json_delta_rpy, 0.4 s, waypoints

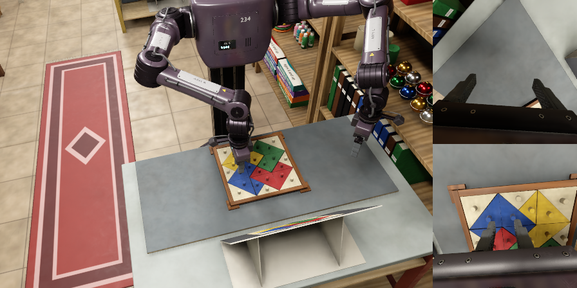R 492 -66 91, 0 0 -100, -100 -7 0, 33. L 538 347 160, 0 0 -100, 75 -66 0, 100. Base. Camera 1328 -242 1153, -67 8 -74, 17 98 -5

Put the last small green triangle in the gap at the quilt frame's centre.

{"right": {"position": {"x": 41.4, "y": -111.7, "z": 32.3}, "rotation": {"roll": -0.2, "pitch": 0.0, "yaw": 0.1}, "grip": 0.86}, "left": {"position": {"x": -0.2, "y": 0.4, "z": -0.1}, "rotation": {"roll": 0.0, "pitch": -0.1, "yaw": 0.0}}}
